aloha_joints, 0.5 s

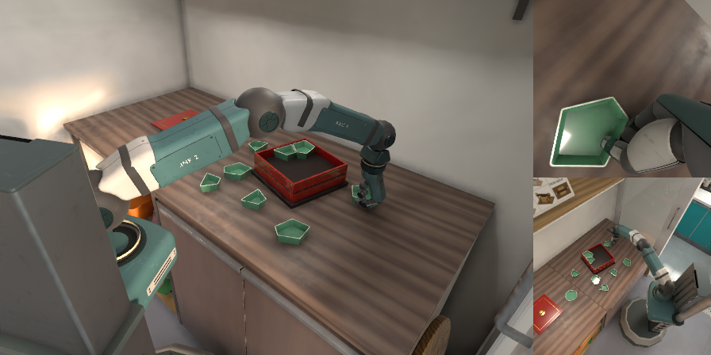R joints 50 64 51 65 70, 517 -480 22, 30 52 -80, -40 -69 -60, 0, tips 33 51 119, 20 50 122, 5 40 64. Torso joints 543. Base. Camera -333 -409 640, 81 20 -56, 25 -97 1
[0.865, 1.123, 0.890, 1.129, 1.229, 0.00, 0.033, 0.051, 0.119, 0.020, 0.050, 0.122, 0.005, 0.040, 0.064, 0.543, 0.000, 0.000, 0.000]

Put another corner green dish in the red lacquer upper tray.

[0.849, 0.978, 0.901, 1.263, 1.212, 0.00, 0.025, 0.062, 0.114, 0.020, 0.043, 0.119, 0.005, 0.040, 0.064, 0.543, 0.000, 0.000, 0.000]
